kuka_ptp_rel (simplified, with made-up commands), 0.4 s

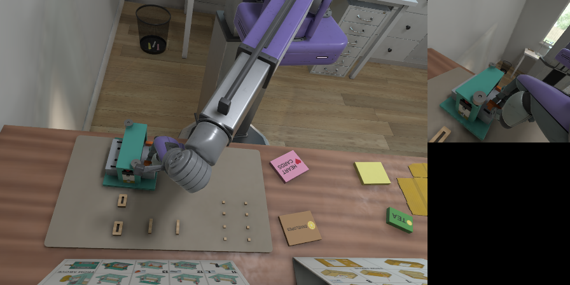R joints 40 79 174 -35 -107 150, 409 -470 98, -10 -27 -96, -99 13 7, 4, tips 15 39 121, 23 59 122, 7 57 123, -8 28 65, -17 31 57. Torso joints 697. Base. Camera 800 -519 766, -53 27 -81, 23 96 18

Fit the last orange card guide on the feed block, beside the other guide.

PTP_REL {A1 0.23, A2 -0.54, A3 2.5, A4 0.18, A5 0.36, A6 0.10}
GRIP(0.0)
